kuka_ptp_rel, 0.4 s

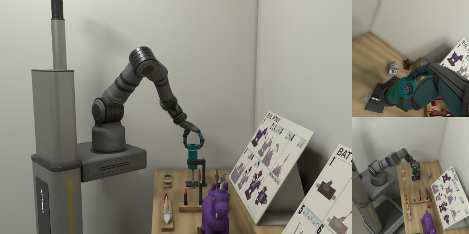R joints 85 43 82 137 80 -64 -62, 399 -126 176, 0 0 -100, 53 -84 0, 47, tips 12 9 104, 20 69 105, 6 69 105. Torso joints 578. Base. Camera -657 -1263 540, 64 76 -15, 76 -64 0

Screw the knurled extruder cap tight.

PTP_REL {A1 -19.48, A2 5.04, A3 -10.27, A4 -17.40, A5 19.73, A6 -21.44, A7 27.91}
GRIP(29.6)
SET_thumb({thumb_x 1.0, thumb_y 15.6, thumb_z -3.2})
SET_index({index_x -0.9, index_y -8.9, index_z -1.1})
SET_middle({middle_x -0.5, middle_y -8.2, middle_z -1.5})
